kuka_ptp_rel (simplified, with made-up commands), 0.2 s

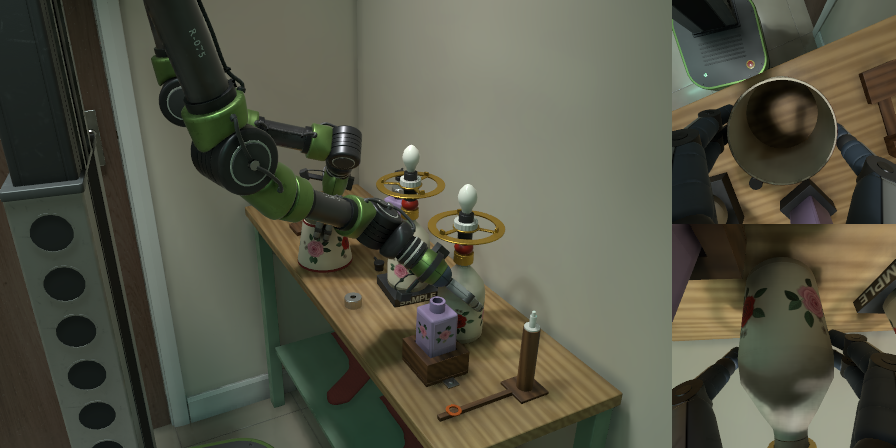R joints -24 9 51 -69 -50 -22, 587 -103 93, 66 17 -74, -25 97 0, 84, tips 0 -50 145, 12 51 146, -12 51 146. L joints -7 -1 75 -42 -82 -97, 399 262 104, -25 8 -97, 31 95 0, 97, tips 0 56 146, 12 -57 147, -12 -58 147. Torso joints 824. Base. Camera 100 -1099 792, 21 87 -44, 97 -25 -3

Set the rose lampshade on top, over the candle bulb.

R: GRIP(69.1)
L: PTP_REL {A1 -2.40, A2 -3.06, A3 9.54, A4 0.85, A5 -3.45, A6 -5.47}
L: GRIP(81.9)
